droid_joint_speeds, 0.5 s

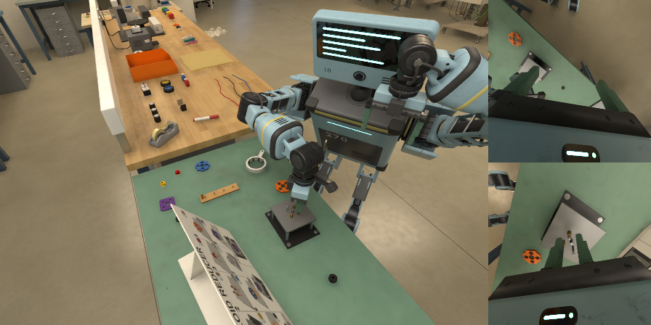R joints 139 12 -97 81 -73 89 -37, 539 -19 114, 1 0 -100, 97 25 1, 25. L joints 165 31 -81 95 133 -114 77, 378 137 363, 0 1 -100, 0 100 1, 110. Torso joints 338. Base. Camera 1067 167 809, -59 -45 -68, -57 82 -5

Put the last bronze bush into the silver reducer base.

[0.06, 0.38, 0.05, 0.04, -0.01, 0.17, -0.31, 0.77, 0.00, 0.00, 0.00, 0.00, 0.00, 0.00, 0.00, 0.00, 0.000, 0.000, 0.000, 0.000]
